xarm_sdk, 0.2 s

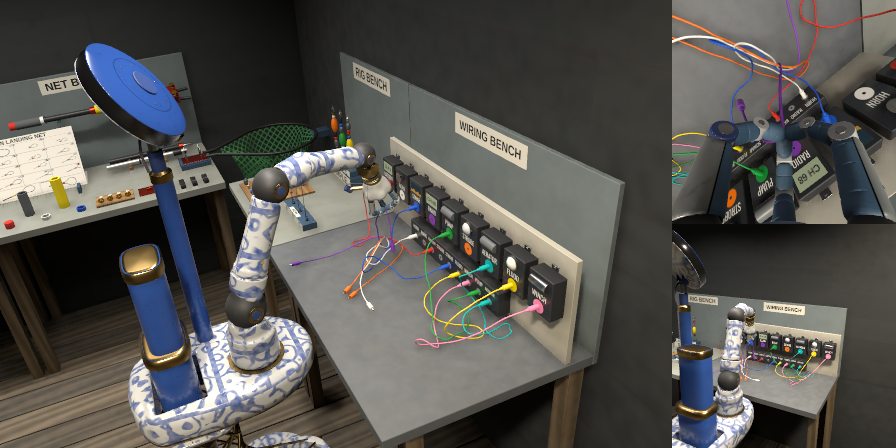R 585 210 1051, 34 23 -91, 84 37 41, 0, tips 0 -8 132, 6 4 134, -5 3 132. Base. Camera -93 -1289 1930, 28 83 -49, 92 -37 -10
arm.set_servo_cartesian([584.6, 209.8, 1050.9, 156.0, -3.8, 115.6])
arm.set_gripper_position(0)
arm.move_thumb(0.0, -7.6, 132.5)
arm.move_index(6.5, 4.4, 133.7)
arm.move_middle(-4.7, 3.0, 132.3)
base.move(0.0, 0.0, 0.0)

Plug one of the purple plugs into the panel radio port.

arm.set_servo_cartesian([584.6, 209.7, 1051.0, 156.1, -3.8, 115.6])
arm.move_thumb(0.0, 2.7, 125.1)
arm.move_index(-8.3, -5.1, 121.0)
arm.move_middle(7.1, -4.3, 122.3)
